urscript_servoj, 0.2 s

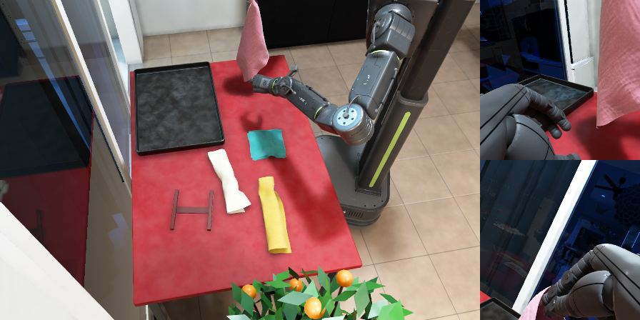R joints 66 37 -59 118 44 -47 53, 526 32 397, 27 58 -77, 72 42 56, 0, tips 13 33 106, 20 38 104, 6 43 107, -9 36 47, -18 35 43. L joints 26 69 -59 122 18 -21 86, 455 171 143, 14 -59 -80, -98 5 -20, 25, tips 13 -21 104, 20 -58 105, 5 -58 105, -9 -34 56, -18 -33 50. Torso joints 760. Base. Camera 293 1263 1161, 13 -58 -81, -97 -23 1
servoj([1.1571, 0.6371, -1.0294, 2.0652, 0.7652, -0.8224, 0.9241]) # right
rq_move(255) # right
set_thumb([0.013, 0.033, 0.106]) # right
set_index([0.020, 0.038, 0.104]) # right
set_middle([0.006, 0.043, 0.107]) # right
set_ring([-0.009, 0.036, 0.047]) # right
set_little([-0.018, 0.035, 0.043]) # right
servoj([0.4503, 1.2066, -1.0272, 2.1218, 0.3199, -0.3716, 1.4927]) # left
rq_move(177) # left
set_thumb([0.013, -0.021, 0.104]) # left
set_index([0.020, -0.058, 0.105]) # left
set_middle([0.005, -0.058, 0.105]) # left
set_ring([-0.009, -0.034, 0.056]) # left
set_little([-0.018, -0.033, 0.050]) # left
set_torso([0.760])
set_base([0.000, 0.000, 0.0000])

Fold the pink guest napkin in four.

servoj([1.1837, 0.6451, -1.0391, 2.0717, 0.7711, -0.8123, 0.9443]) # right
set_thumb([0.014, 0.051, 0.100]) # right
set_index([0.018, 0.034, 0.102]) # right
set_middle([0.005, 0.035, 0.103]) # right
servoj([0.4530, 1.2086, -1.0277, 2.1246, 0.3233, -0.3734, 1.4920]) # left
rq_move(175) # left
set_thumb([0.013, -0.021, 0.105]) # left
set_little([-0.018, -0.033, 0.049]) # left
set_torso([0.759])
set_base([0.000, 0.000, -0.0002])
